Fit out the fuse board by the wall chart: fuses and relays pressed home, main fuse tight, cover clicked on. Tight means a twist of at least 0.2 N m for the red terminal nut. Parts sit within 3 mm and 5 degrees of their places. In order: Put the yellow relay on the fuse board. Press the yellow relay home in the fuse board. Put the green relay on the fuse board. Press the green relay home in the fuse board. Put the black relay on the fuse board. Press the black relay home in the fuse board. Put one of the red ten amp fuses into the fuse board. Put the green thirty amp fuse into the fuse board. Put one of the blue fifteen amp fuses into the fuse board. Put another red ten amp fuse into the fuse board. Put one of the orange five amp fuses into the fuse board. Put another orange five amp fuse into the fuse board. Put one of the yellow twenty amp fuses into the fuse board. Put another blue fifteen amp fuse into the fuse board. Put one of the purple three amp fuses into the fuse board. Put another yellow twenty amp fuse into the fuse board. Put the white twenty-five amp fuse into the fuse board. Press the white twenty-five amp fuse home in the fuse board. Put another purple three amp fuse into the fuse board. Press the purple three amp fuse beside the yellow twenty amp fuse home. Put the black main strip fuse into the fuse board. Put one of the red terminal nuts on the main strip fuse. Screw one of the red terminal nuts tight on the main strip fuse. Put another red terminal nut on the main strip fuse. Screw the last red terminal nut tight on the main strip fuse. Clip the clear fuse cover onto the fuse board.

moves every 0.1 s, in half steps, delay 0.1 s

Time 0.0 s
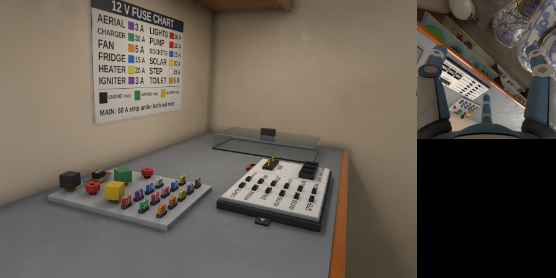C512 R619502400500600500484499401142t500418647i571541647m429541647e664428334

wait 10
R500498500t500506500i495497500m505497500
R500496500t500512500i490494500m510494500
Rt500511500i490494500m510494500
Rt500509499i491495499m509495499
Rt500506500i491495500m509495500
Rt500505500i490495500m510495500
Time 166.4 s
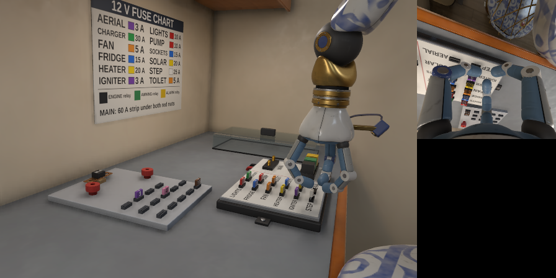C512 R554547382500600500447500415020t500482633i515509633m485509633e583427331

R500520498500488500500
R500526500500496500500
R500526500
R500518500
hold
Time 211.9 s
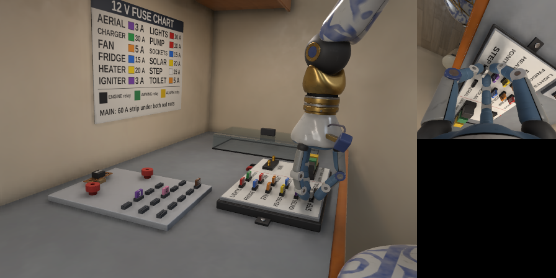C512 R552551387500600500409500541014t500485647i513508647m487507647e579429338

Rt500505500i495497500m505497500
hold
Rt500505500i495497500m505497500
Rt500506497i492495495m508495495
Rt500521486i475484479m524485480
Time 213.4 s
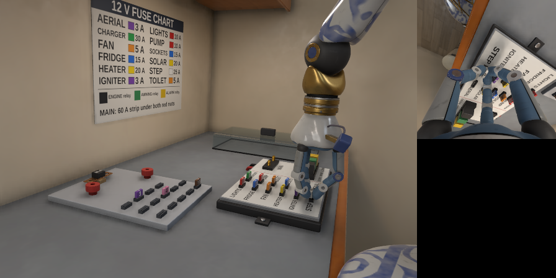C512 R552551387500600500409500541000t500490645i505505644m495505644e579429338

hold
Rt500527481i471481471m529481471
R500494500t500530478i468479466m532479466
Rt500533474i465477460m535478460
Rt500534472i464477457m536477457
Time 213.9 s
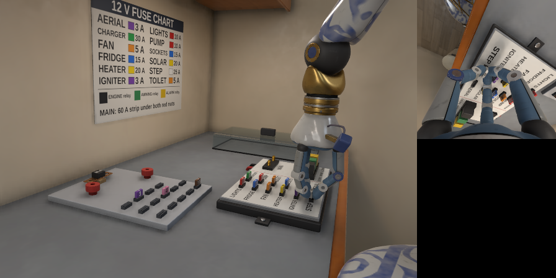C512 R552551387500600500409500541000t500490645i505505644m495505644e579429338

R500492500
hold
R500490502t500533473
R500488502
R500486500
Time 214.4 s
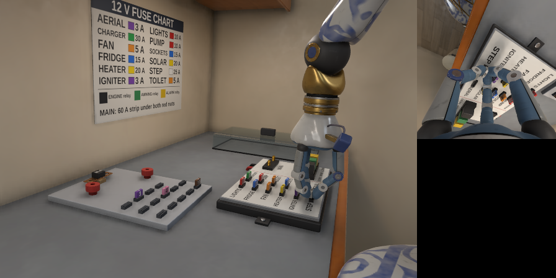C512 R552551387500600500409500541000t500490645i505505644m495505644e579429338

hold
R500486500t500534472
hold
hold
hold
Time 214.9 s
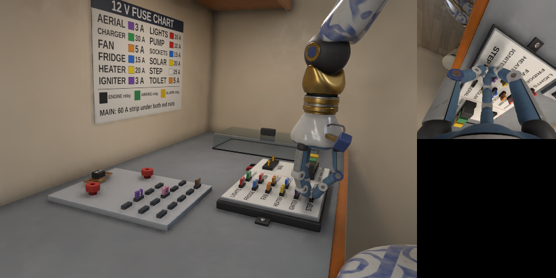C512 R552551387500600500409500541000t500490645i505505644m495505644e579429338

R502488498
R504488499
R507488497
R507490497
R509490498
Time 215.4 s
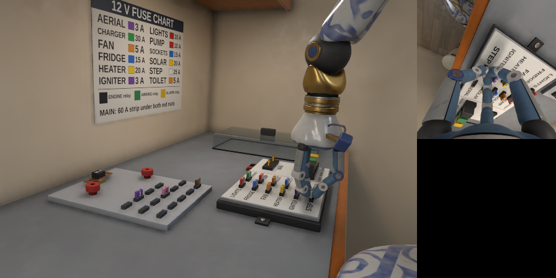C512 R552551387500600500409500541000t500491645i505506644m495505644e579429338

R509490496
R509490496t500533473
R511492494
hold
R511492494
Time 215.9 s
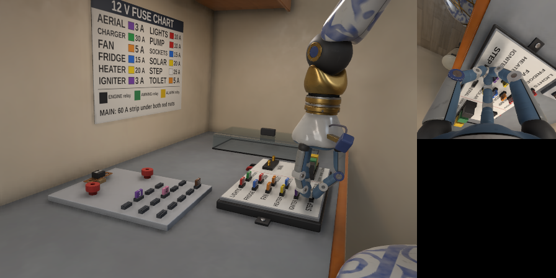C512 R552551387500600501409499541000t500492645i505507645m496507644e579428337

hold
hold
R507492497
R502492498
R500492500i464475456
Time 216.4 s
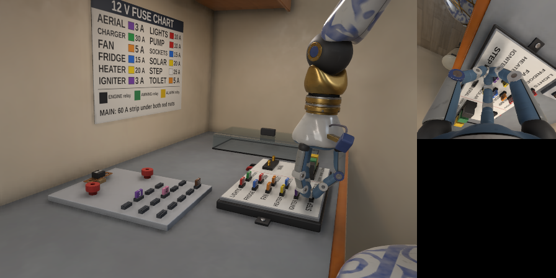C512 R552551387500600501409499541000t500492645i505507645m496507644e579428337

R498492502
R498492502
hold
hold
hold
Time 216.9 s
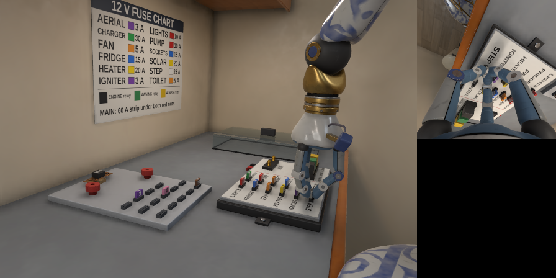C512 R552551387500600500409500541000t500491645i505506644m495506644e579429338

R500492502498500502500
hold
hold
hold
hold
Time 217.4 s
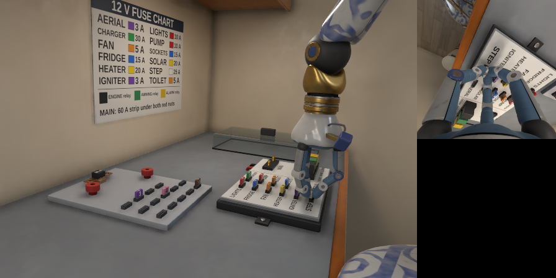C512 R552551387500600499409500541000t500491645i505506644m495505644e579429338

R500492502498500502500
hold
hold
R500492502
R500492502498500502500
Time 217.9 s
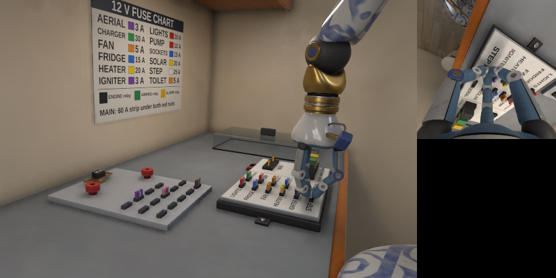C512 R552551387499600498409500541000t500491645i505506644m496506644e579429339

hold
R499492504
hold
R499492504498500502500
hold
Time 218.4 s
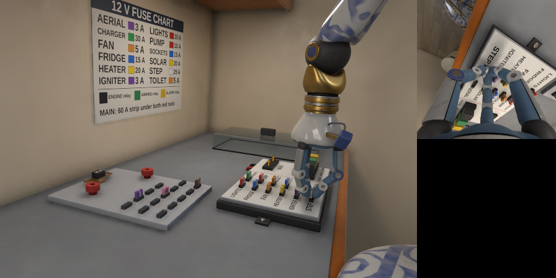C512 R552551387498600496409500541000t500491645i505506644m496505644e579429339

hold
hold
hold
R501492504498500502500
hold
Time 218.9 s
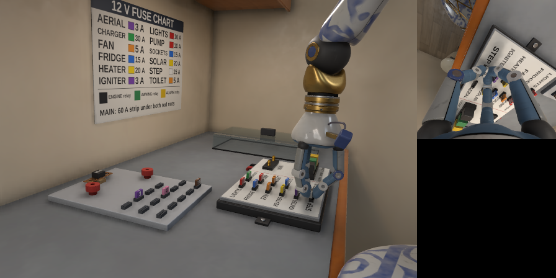C512 R552551387498600495409500541000t500491645i505506644m496505644e579429340

hold
hold
R501492504498500502500
hold
hold
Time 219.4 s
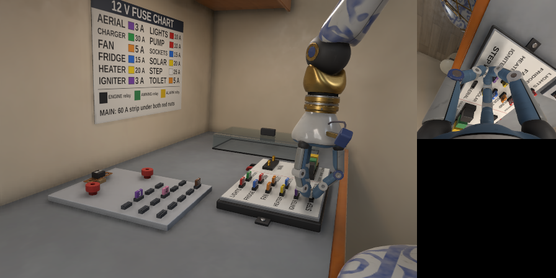C512 R552551387497600493409500541000t500491645i505506645m496505644e578429341

hold
R501492504500500502500
R501492504498500502500
hold
hold
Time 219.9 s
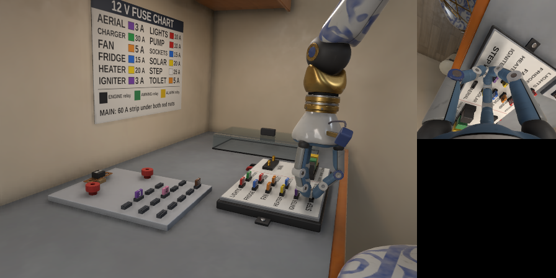C512 R552551387497600492409500541000t500491645i505506645m496505644e578429341

R501492504
R501492504498500502500
hold
hold
R501492504
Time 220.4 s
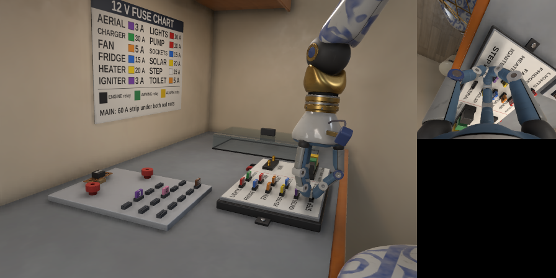C512 R552551387496600491409500542000t500491645i505506645m496505644e578430342

R501492506498500502500
hold
hold
R501492504500500502500
hold
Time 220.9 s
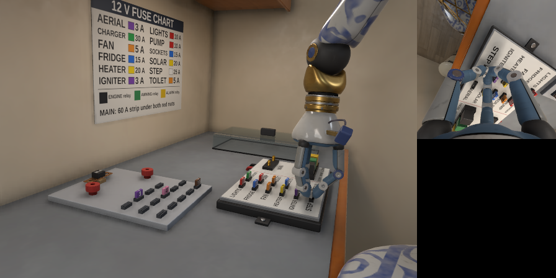C512 R552551387496599490409500541000t500491645i505506645m496505644e578430342

R501492506
hold
R501492506498500502500
hold
hold
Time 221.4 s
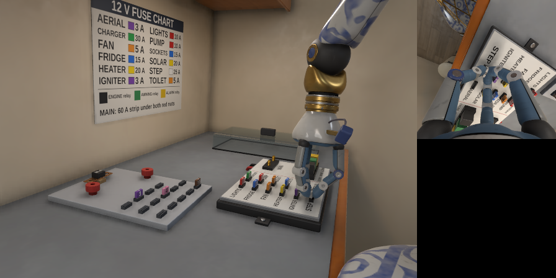C512 R552551388495599488409500541000t500491645i505506645m496505644e578430343

Rt500534472
R503492507498500502500
hold
hold
hold
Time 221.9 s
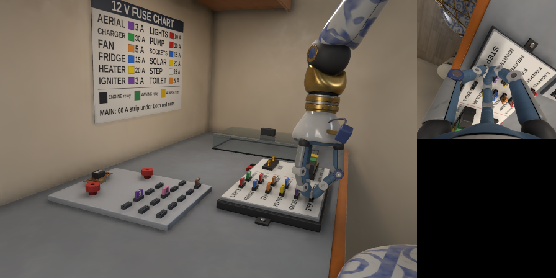C512 R552551388494599487409500541000t500491645i505506645m496505644e578430344

R501492506500500502500
hold
R503492507498500502500
hold
Re509500504
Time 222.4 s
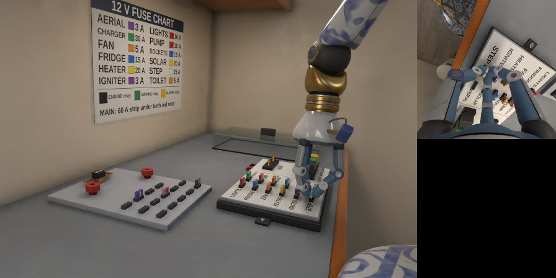C512 R552551388493599485409500541000t500491645i505506645m496505644e578430344

hold
hold
R503492507498500502500
hold
hold
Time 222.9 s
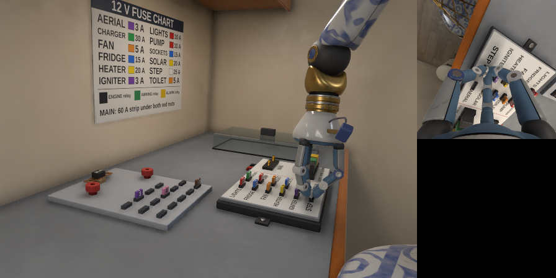C512 R552551388493598484409500541000t500491645i505506645m496505644e579430346

hold
R503494507500500502500
R503494507498500502500
hold
hold
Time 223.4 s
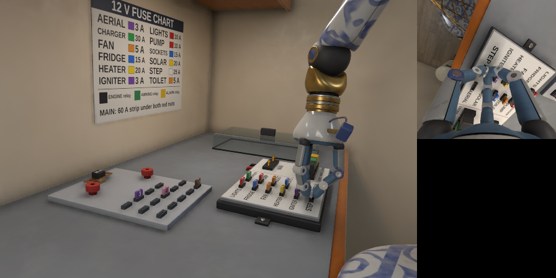C512 R552551388493598483409500541000t500491645i505506645m496505644e579431346

R503492507500500502500
hold
hold
R503494507498500500500
hold
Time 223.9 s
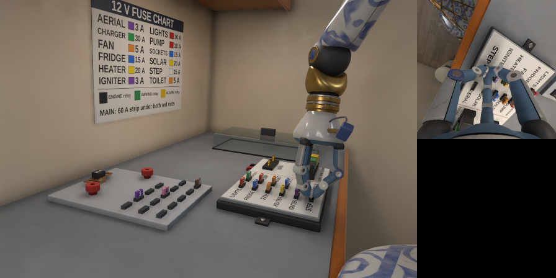C512 R552551388492598482409500541000t500491645i505506645m496505644e579431347

R503492507500500502500
hold
hold
R501492504504500499500
R500492500509500496500
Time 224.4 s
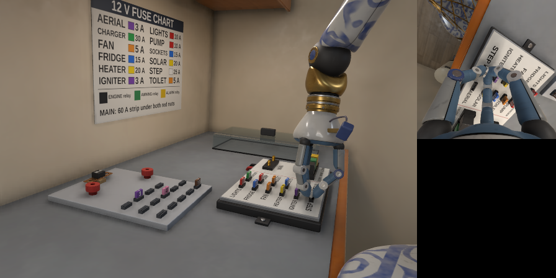C512 R552551388492598482409500541000t500491645i505506645m496505644e579431347

R497490495514500493500
R494488491518500492500
R492490488520500492500i464476457
R492490488520500492500
R492490488521500490500
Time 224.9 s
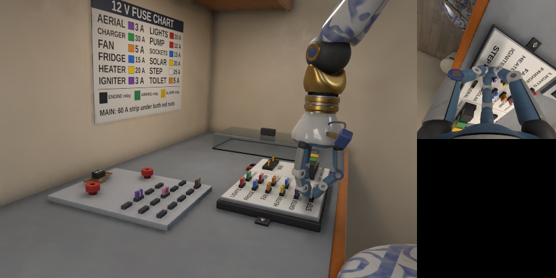C512 R552550387498600497409500541000t500491645i504505644m495505644e579429340

R493490486521500490500
R493492486521500490500
R493492486521500490500
R493494486516500493500
R493494486511500496500
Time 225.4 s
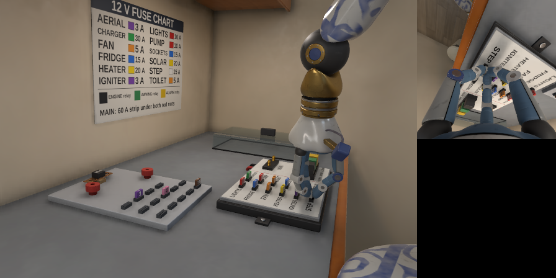C512 R552550387507599515409500541000t500490645i504505644m495505644e580428334

R494494489507500497500
hold
hold
R495494493496500501500
R497492495491500504500
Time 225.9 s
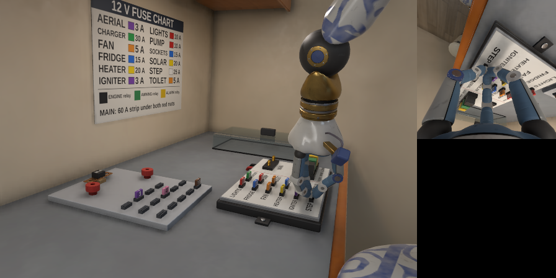C512 R552550387509598519409500541000t500490645i504505644m495505644e580427333

R500492500486502507500
R503492505482500508500
R505492507480500508500
R504492509479500510500
R504494511481500510500
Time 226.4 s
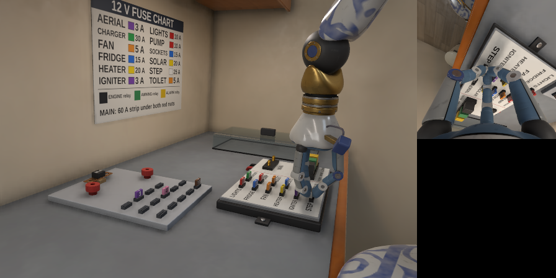C512 R552550387502600504409501541000t500491645i505505645m496505644e579428336

R504494511481500510500
R506494511479500510500
R505496513479500510500
R505496513479500510500
R507498514481500510500i463477456m535477458
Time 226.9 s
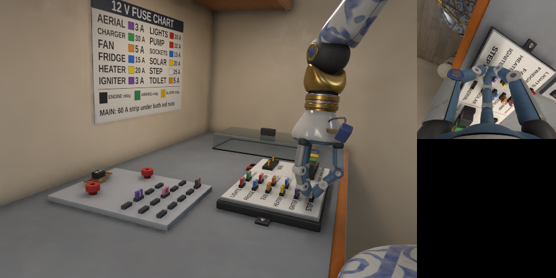C512 R552550388494599485409500541000t500491645i505505645m496505644e579430344

R507498514486500507500
R506498511489500506500
hold
hold
hold
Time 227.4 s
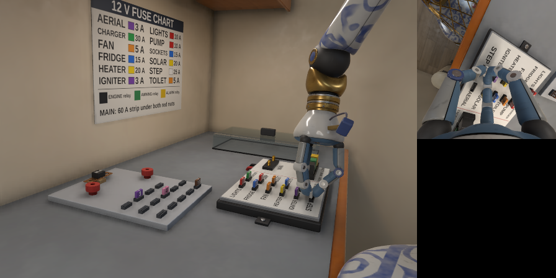C512 R552550388489596475409500541000t500491645i505505645m496505644e579432350

hold
hold
hold
hold
hold
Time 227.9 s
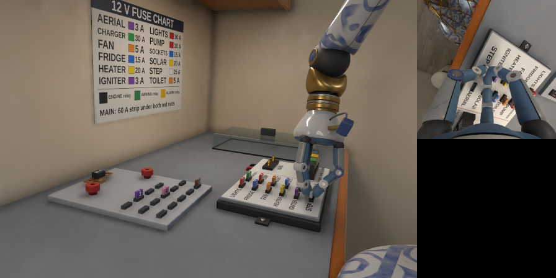C512 R552550388489596475409500541000t500491645i505505645m496505644e579432350

hold
hold
hold
hold
hold
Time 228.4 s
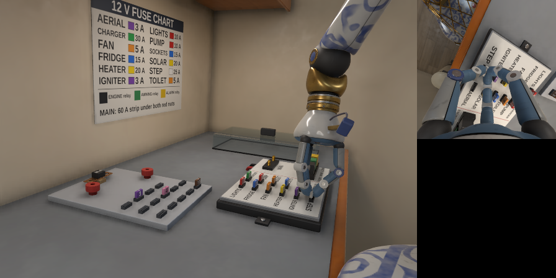C512 R552550388488596475409500541000t500491645i505505645m496505644e579432350

hold
hold
hold
hold
hold
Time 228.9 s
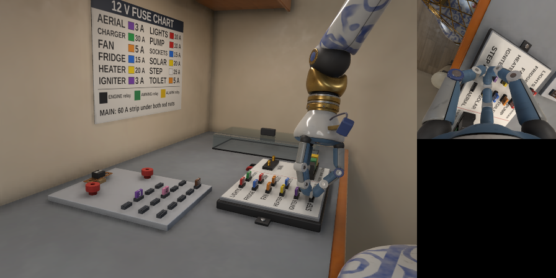C512 R552550388488596475409500541000t500491645i505505645m496505644e579432350

hold
hold
hold
hold
hold
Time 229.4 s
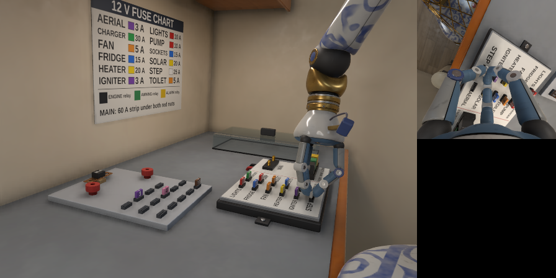C512 R552550388488596475409500541000t500491645i505505645m496505644e579432350

hold
hold
hold
hold
hold
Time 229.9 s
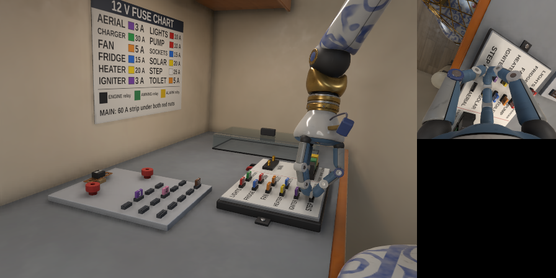C512 R552550388488596475409500541000t500491645i505505645m496505644e579432350

hold
hold
hold
hold
hold
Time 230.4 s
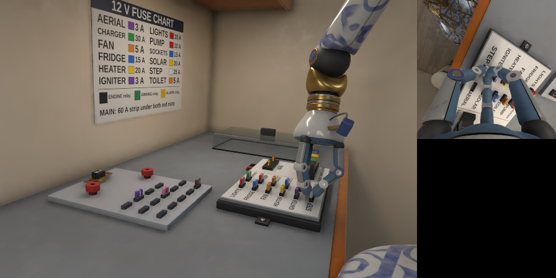C512 R552550388488596475409500541000t500491645i505505645m496505644e579432350

Rt500519488i478486481m521486482
R503498505t500499500i499500500m501500500
R502498502i501500500m499500500
R500498500t500499500m499500500
R501498496500500498500t500500499i500500499m499500499
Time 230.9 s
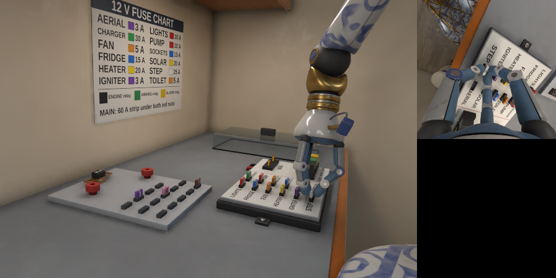C512 R552550389488596475409500541005t500488646i507507646m494506645e579432350

R499500494505500497500t500500499m500500499
R499500494509500496500
R499500496514500493500
R499500496516500491500
R497500495518500492500
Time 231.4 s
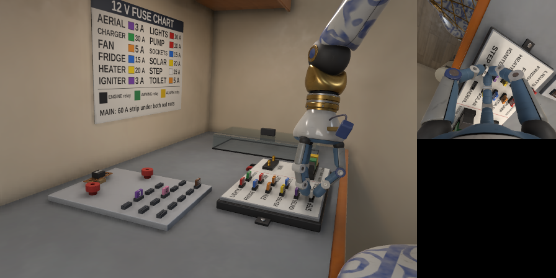C512 R552550388493598483409500542006t500487645i507507645m493507645e579431347

R499502496520500492500
R499502496518500492500
R498500498514500493500
R498500498511500496500m501499499
hold
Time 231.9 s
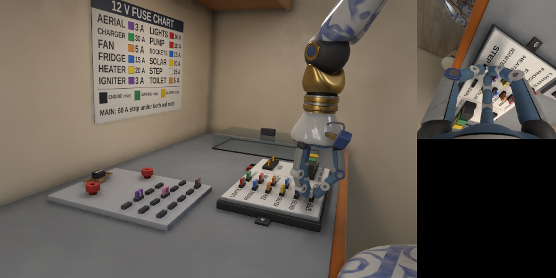C512 R552550388500600499409500541006t500487645i507507645m493507645e579429339

hold
hold
hold
hold
R500502500
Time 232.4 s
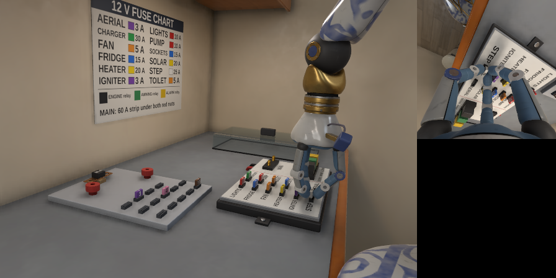C512 R552550387500600500409500541006t500487645i507507645m493507644e579429338

Rt500501500
hold
R502500500
hold
Rm501499500
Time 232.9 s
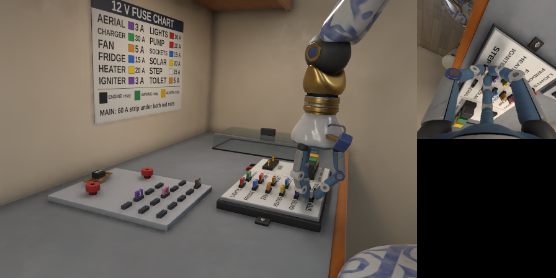C512 R552551387500600500409500541006t500487645i508507645m493507644e579429339

R500500500t500498501i503499501m496500502
Rt500510495i488490492m510491493
Rt500520488i477484481m522485482
Rt500522486i474483478m524484479
Rt500524484i473482475m526483476
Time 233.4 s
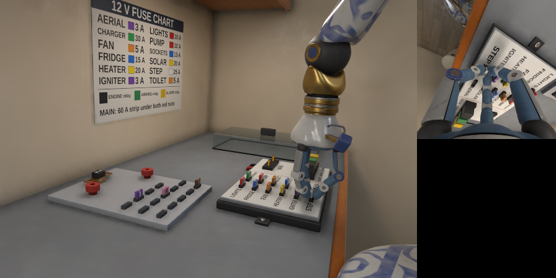C512 R552551387500600500409500541001t500489645i505505644m494505644e579429339

hold
hold
Rt500523485
Ri473482475
hold
